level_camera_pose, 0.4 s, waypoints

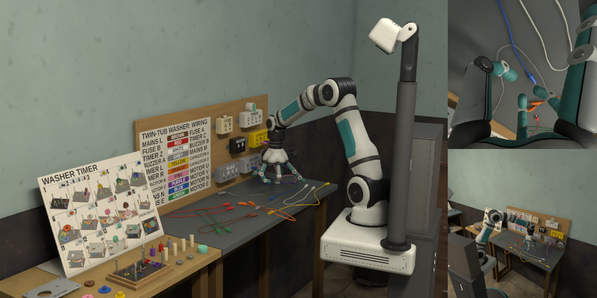R 212 657 2241, -2 100 -3, -46 -3 -89, 40, tips 0 -28 133, 113 -37 129, 16 23 133, -16 22 133, -111 -36 131. Base. Camera 721, 0 22 97, 100 0 0
R553664810498600497454497411040t500500500i500500500m500500500r500500500l500500500 B500500500

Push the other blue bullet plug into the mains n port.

R552668808502600506474507404040l498500498
